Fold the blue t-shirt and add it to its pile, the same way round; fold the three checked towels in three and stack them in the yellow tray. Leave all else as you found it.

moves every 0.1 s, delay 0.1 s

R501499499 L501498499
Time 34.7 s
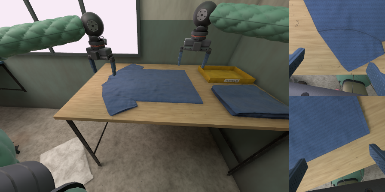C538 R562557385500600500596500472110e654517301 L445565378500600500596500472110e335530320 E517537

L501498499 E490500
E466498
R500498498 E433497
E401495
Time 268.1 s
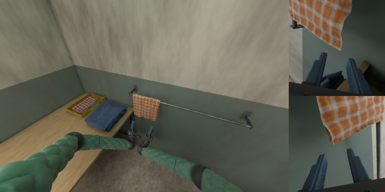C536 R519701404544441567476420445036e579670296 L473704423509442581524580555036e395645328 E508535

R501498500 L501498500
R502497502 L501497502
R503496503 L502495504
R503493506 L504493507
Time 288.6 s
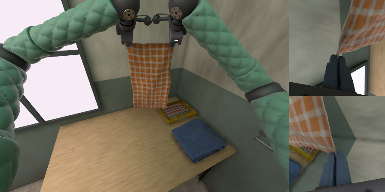C536 R535527397509567574502426567002e628564338 L478527398487567573498574433002e368531345 E508535

R510500506e513494492 L510500505e508492503
R514501511499499499500e517490490 L514500508499499499500e511487503
R516502514499499499500e520486487 L516501510499498499500e513483503
R518503517499498499500e523480484 L518503513499498500500e517481504
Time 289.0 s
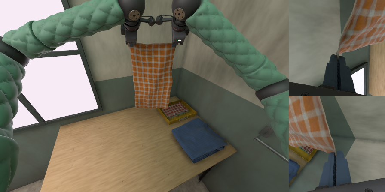C536 R539528401509567573500426568002e634559335 L482528402486567573500573432002e370525345 E508535

R520503519499498499500e520487485 L520504515499498500500e520483506
R522504520499498499500e513499490 L522504516499497499500e525491511
R523506523499498499500 L523505517499497499500e528499515
R522507524499498499500 L523507518499498499500e528504516
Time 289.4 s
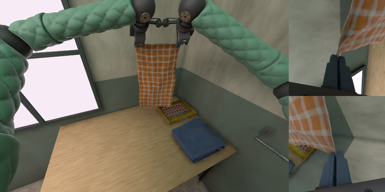C536 R547530411508568573497427569002e643553329 L490530409483569571503572431002e377517347 E508535

R521507523499498499500 L522507518499498499500
R520508523499498499500 L521507517499497499500
R520508522499498499500 L521508516499497499500
R520507522499498499500 L521508516499497499500
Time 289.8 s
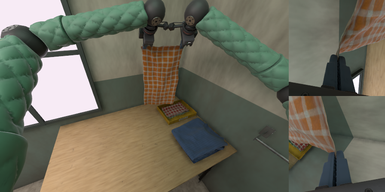C536 R556534422507570571494429570002e646556325 L500534417481570569506571429002e387517352 E508535

R520508522499498498500 L520508516499497500500
R519510523499498498500 L520509517499498500500
R518510523499498499500 L520510517499498499500
R518510524499498499500 L519511517499497499500e529508511
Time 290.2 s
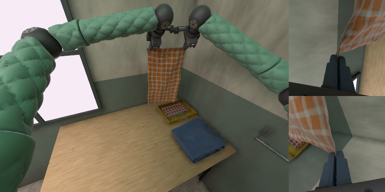C536 R564539432507571570490431571002e647558324 L508538426479572566509569428002e398519357 E508535

R517510523499498498500 L519511517499497499500e529507510
R517510523499498498500e491514507 L519510517499497499500
R517510522499498499500e490515508 L518510516499497499500
R516512523499498499500e491510507 L517511516499498499500
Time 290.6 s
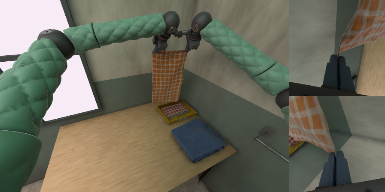C536 R572545443506573569486433573002e647562324 L517545434476573564513567427002e409521360 E508535

R516512523499498498500e492507506 L517513517499498499500
R516510524e491505507 L517511517499497499500
R516512523499499498500e490504508 L517513516499497499500
R517511524499498498500 L518512517499497499500
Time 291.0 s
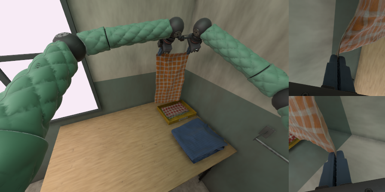C536 R580550454506574567483434573002e645564325 L525550441475575561517566427002e419523363 E508535

R516512523499498499500 L517512517499497499500
R514513522499498499500 L517513516499497499500
R514513523499497498500 L517513516499497499500
R514514523499497498500 L516514516498497499500
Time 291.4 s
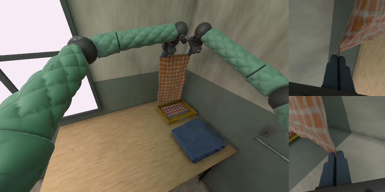C536 R587556464505575566480436574002e643564326 L533556449473576558521564426002e430527365 E508535

R514515523499497498500 L516515516498497499500
R514516523499497498500 L516517516499497499500
R513517523499497498500 L515518515499497499500
R513518522499498498500 L514518515499497499500
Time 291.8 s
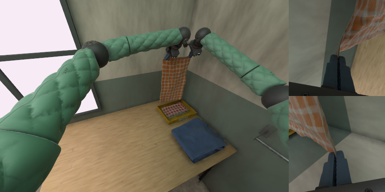C536 R593564475504576564474438574002e639565329 L540563457471578555525562425002e442531366 E508535

R511516521499498498500 L513517514499497499500e539515499
R509514518499498498500 L511515512499497499500e538513498
R507512515500498499500 L509512509499497499500
R506509511500498499500 L507510507
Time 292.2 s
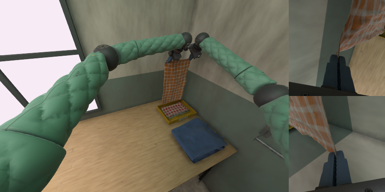C536 R598571484504578563470441575002e633566332 L546571463469580552529560425002e453535366 E508535

R504507508 L505507505500499499500
R502503505 L503505503500499499500
R501502503500500499500 L501502502
R499499501 L500500500
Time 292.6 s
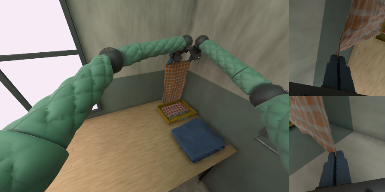C536 R601575488503578563469441574002e631567334 L548575466469580551531559426002e459538366 E508535

hold
hold
L498498499
hold
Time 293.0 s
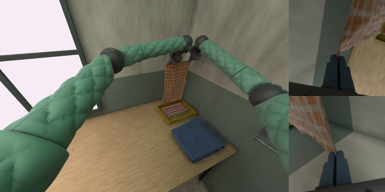C536 R601575489503578563468441574002e630567334 L549575466469580551531559426002e460538366 E508535

hold
R498498499
R496498500 L496498499
R495497500 L495499500
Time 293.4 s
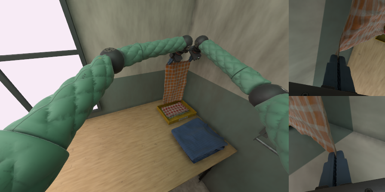C536 R601575489503578563468441574002e630567335 L549575467469580551531559426002e460538366 E508535

L495499500
hold
R498498498
hold
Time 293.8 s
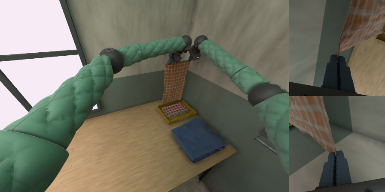C536 R600575489503578563468441574002e630567335 L548575467469580551531559426002e459539366 E508535

L499498498
hold
L498498498
hold
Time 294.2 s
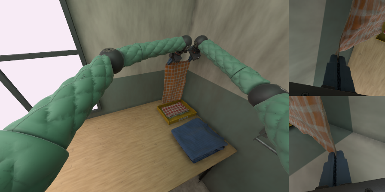C536 R600575489503578563468441574002e629567335 L548575467469580551531559426002e459539366 E508535

hold
hold
hold
hold
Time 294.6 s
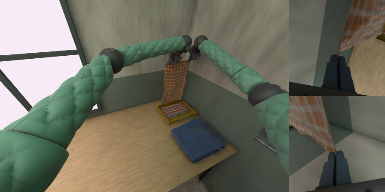C536 R600575489503578563468441574002e629567335 L548575467469580551531559426002e459538366 E508535

hold
hold
hold
hold
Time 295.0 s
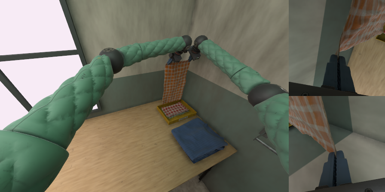C536 R600575489503578563468441574002e629567335 L548575467469580551531559426002e459538366 E508535

hold
hold
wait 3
R498500498 L499501498
R499504498 L499504497499500499500
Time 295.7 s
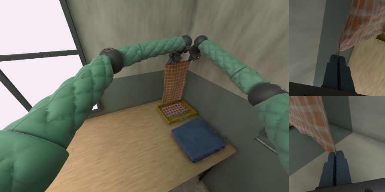C536 R600575489503578563468441574002e629567335 L548575467469580551531559426002e459538366 E508535

R499508496499500499500 L500508495498499499500
R500512495 L500512493
R501515492499500499500 L502516491
R502516489 L502517489
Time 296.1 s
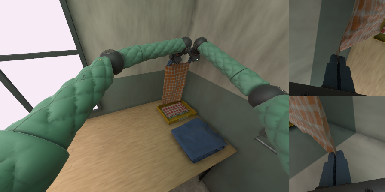C536 R600579488504578562468442575002e630569334 L548579466469581549532558425002e459541367 E508535

R503514486e501510499 L504515486
R504510485e503508497 L504511485499500499500
R505507483499500499500 L505508482498500499500
R506506481498500499500 L505506481498500499500e512508499
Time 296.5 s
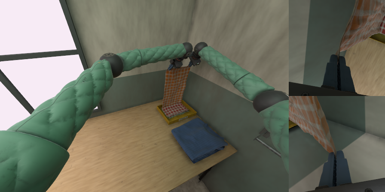C536 R602586483505578562468443575002e636573330 L550586461469582549533557425002e457544367 E508535

R505505480498500499500 L506506480498500499500
R506505480 L506505481498500499500
R506506481498500500500 L506506481
R506507483 L505507482498500499500
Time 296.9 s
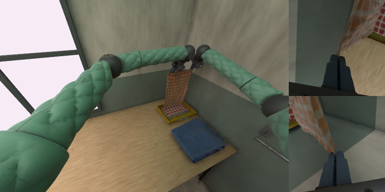C536 R605589475506580560467445576002e643576325 L553589453470583547533555423002e456546368 E508535

R505508483499500499500 L505509482
R505509483499500499500 L505509483
R504509484 L505510483499500500500
R505510484499500500500 L504511484
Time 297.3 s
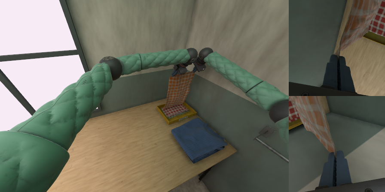C536 R608594469507581559467446578002e648578320 L556593446471584546533553422002e455548368 E508535

R505511484 L504512484499500499500
R505512484498500499500 L505512484499500499500e512510499
R504513485 L505513485
R503513485 L504513485499500500500
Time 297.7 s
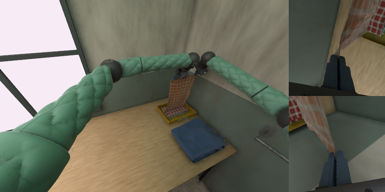C536 R611599462507582557466448578002e653581315 L559599440472585544534552422002e455551368 E508535

R504514485499500500500 L503514486498500499500
R504514486 L504514486
R502514488499500500500 L503514488
R503513490499500499500 L503513489499499500500
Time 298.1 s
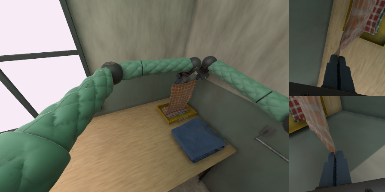C536 R613606457507582556466449579002e657585310 L561606435472586543534551421002e456555369 E508535

R502509492e498504501 L502510492
R500505494 L501506494
R499501497 L499502496
hold
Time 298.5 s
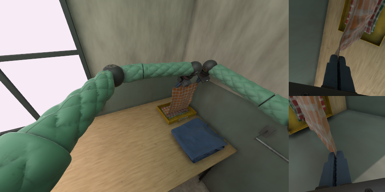C536 R614611454508583556466450580002e659586307 L563611432472586542534550420002e456558368 E508535

hold
hold
hold
hold
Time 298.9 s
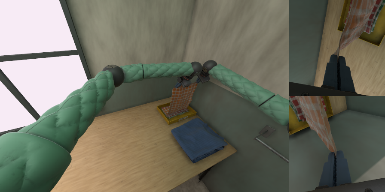C536 R614611454508583555466450580002e659586308 L563611431472586542534550420002e456558369 E508535

hold
hold
hold
hold
hold
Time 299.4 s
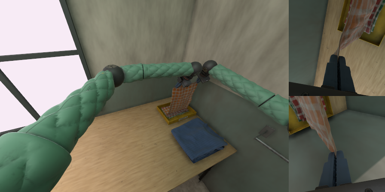C536 R614611454508583555466450580002e659586308 L563611431472586542534550420002e456558369 E508535

hold
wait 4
R498500499 L499501499
R498503500 L499504500
R498508502 L498508502500501499500
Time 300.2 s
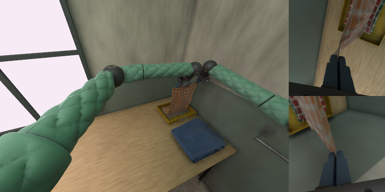C536 R614612454508583555466450580002e659586308 L563612432472586542534550420002e457559369 E508535

R498512503 L497511503
R497515504 L497514505
R497514506 L497515507
R497513508 L496514508e512510498
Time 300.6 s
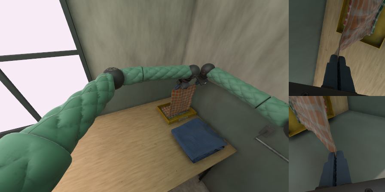C536 R614618456508583555466450580002e658589308 L562617434473587542534550420002e456562369 E508535

R496512509 L496514508
R495511509 L495512509
R495511511 L495512511
R494511512 L494510513
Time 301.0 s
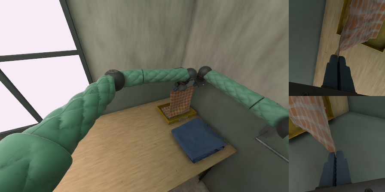C536 R613624460508583555466450580002e654591311 L561624438473586542534550420002e457565368 E508535

R494511513 L494510513
R494510514 L494510513
R494509514 L494510514
R493509514 L493510515
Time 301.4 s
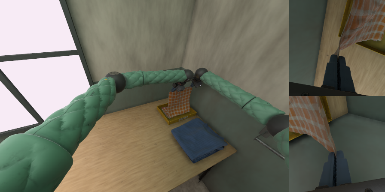C536 R611630467508583555466450580002e649593315 L559629444473587542534549420002e458567368 E508535

R493509514 L493510514
R493509514 L493510514
R493509514 L493510514
R493510514 L493510513
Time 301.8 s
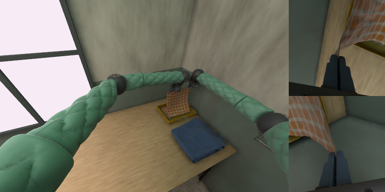C536 R608635473508583555466450580002e643594320 L556634451473587542534550420002e459570367 E508535

R493510513 L493510513e519509496
R493510513 L493510513
R492509514 L493509514
R492509515 L492510515
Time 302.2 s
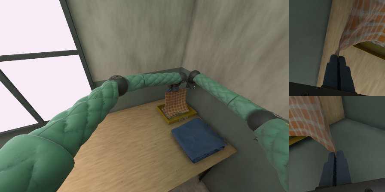C536 R606640479508583555466450580002e636596325 L554640457473587542534550420002e461572367 E508535

R491509516 L491510516
R491509516 L491510516
R491509516 L492510515
R492509515 L492509515
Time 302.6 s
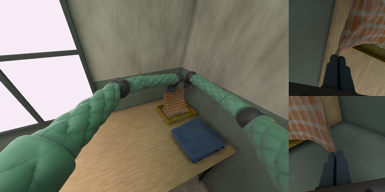C536 R603645487508583555466450580002e627596330 L551645465473587542534549420002e463575366 E508535

R492509514 L491510515
R493509512 L492510513
R493509511 L493510511
R495510508 L495511508
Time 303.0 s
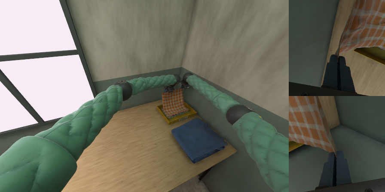C536 R600650493508583555466450580002e618596335 L548650471473587542534549420002e467578365 E508535

R494510506 L495511506
R497505502 L497506502
R498499499
hold
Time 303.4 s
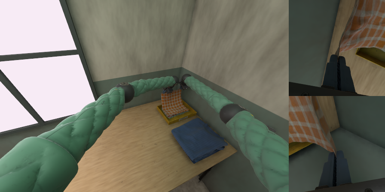C536 R599654496508583555466450580002e611597338 L547654474473587542534550420002e470581363 E508535

hold
R498503499 L498505499
R498511499499500500500 L498512499
R499516497499501499500 L498517498
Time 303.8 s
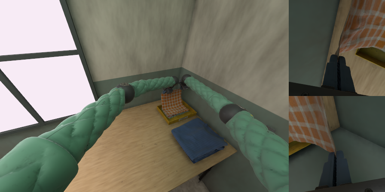C536 R599656497508583555466450580002e611597339 L547656474473587542534550420002e470582364 E508535

R499516495499501499500 L499517496499500499500
R500516493 L500517494
R501513492 L500513493e528512490
R502512490 L501512490
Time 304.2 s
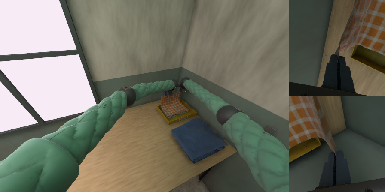C536 R599664495509584554466452581002e608600338 L547664473473587541534549420002e472586362 E508535

R502510489499500500500 L502511489499500500500
R503510487e486502505 L503512487
R504510486 L504511486
R506510484 L505511483
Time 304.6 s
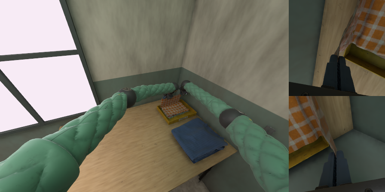C536 R601670491509584553466452581002e612603336 L549670469473587540534548419002e472588362 E508535

R505509483 L505509483
R506508482 L505509482
R505509482 L506509482499500499500
R506509482499499499500 L506510481
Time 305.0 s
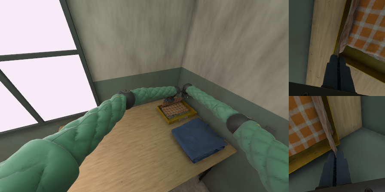C536 R604675484509584553466452581002e620607331 L552675462473587541534548419002e470591361 E508535

R505508483 L505509482
R506509482 L505510482e518510493
R505510483 L505509483
R505509484 L506509484
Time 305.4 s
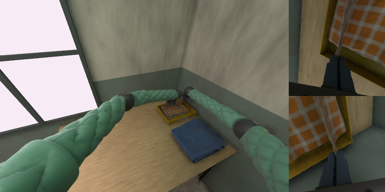C536 R607680477509585553465453581002e627611325 L555680455474588540534547419002e469594361 E508535

R504510484 L505510484
R505510485 L505510485499500500500
R505510485 L504510484
R504510484499500500500 L505510484
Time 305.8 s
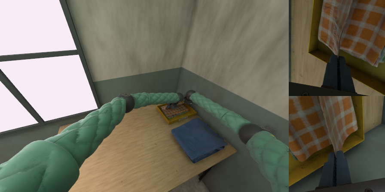C536 R609685472509584553465453581002e632614320 L557685449474588539535547419002e469597361 E508535

R505510483 L504510484
R505509484 L504510484499500499500
R505509485 L504509484
R505510485 L505510484
